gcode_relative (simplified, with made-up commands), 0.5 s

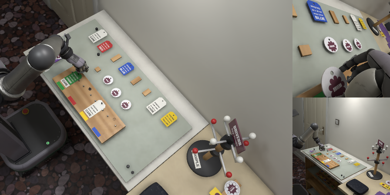R 421 -150 89, 2 -2 -100, 44 -90 3, 34, tips 12 7 104, 12 70 105, 5 37 60, -8 34 53. Base. Camera 117 -827 1314, 35 26 -90, 76 -64 11

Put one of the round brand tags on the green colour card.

G91 G1 X-18.7 Y3.4 Z-0.2 A0.0 B0.0 C0.0 S19.1
